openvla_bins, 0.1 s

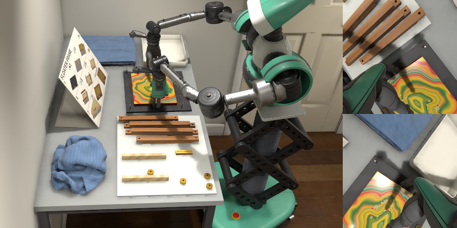R -104 -216 2222, 4 100 -2, -9 3 100, 96, tips 15 -12 123, 23 104 125, 6 106 125, -10 41 66, -22 39 59. L -78 -99 2075, -11 7 99, -9 -99 6, 96, tips 15 12 123, 24 -104 125, 6 -106 125, -10 -40 67, -21 -39 59. Base. Camera 1300, 7 -77 -63

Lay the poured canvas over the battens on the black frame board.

127 127 129 128 128 128 230 128 128 128 128 128 128 128 129 128 128 128 128 128 128 128 129 129 127 128 128 128 233 128 128 128 128 128 128 128 128 128 128 128 128 128 128 128 128 128 128
